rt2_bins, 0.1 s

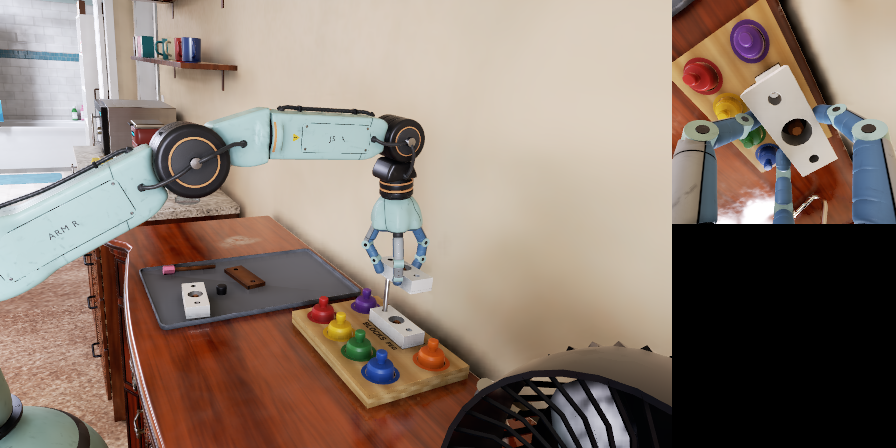R -417 -579 1117, -6 -10 -99, -100 7 6, 56, tips 0 -34 146, 37 20 147, -28 15 145. Base. Camera -712 266 1480, 43 -85 -30, -88 -47 6

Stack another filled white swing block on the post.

0 128 128 128 128 128 128 181 128 128 128 128 128 128 128 128 128 128 128 128
